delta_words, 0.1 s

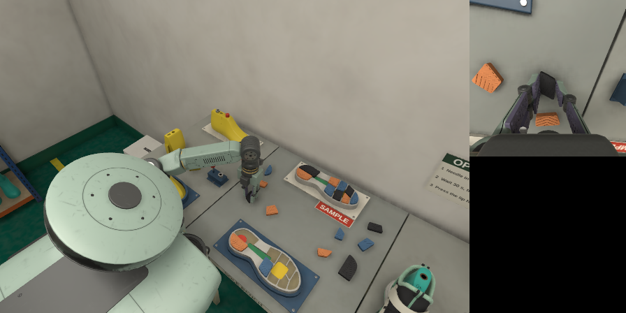R 32 892 718, 0 100 0, -83 0 55, 27. Base. Camera 916, -2 69 73, 100 3 0

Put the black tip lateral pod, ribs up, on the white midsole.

R up 5 close 10 B500500500
